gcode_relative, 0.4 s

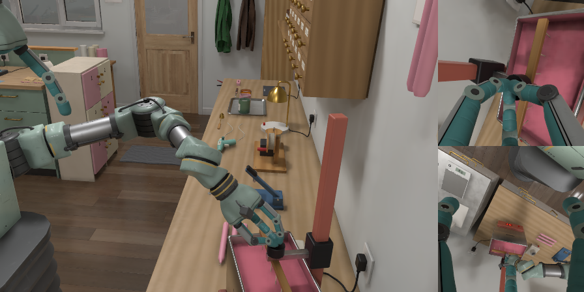R 294 -109 1558, 0 0 -100, 0 100 0, 142, tips 0 -82 147, 71 41 147, -71 41 147. L 711 99 1214, 70 -13 -70, -50 -79 -36, 0, tips 0 3 144, 6 -5 146, -5 -6 146. Camera 651 -596 1746, -9 91 -41, 99 10 2

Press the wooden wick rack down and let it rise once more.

T1 G91 G1 X-0.2 Y-0.1 Z0.0
T2 G91 G1 X-0.3 Y0.5 Z-1.0 A0.0 B0.0 C0.0 S35.5
T2 M100 (index) -0.5 1.6 -0.1
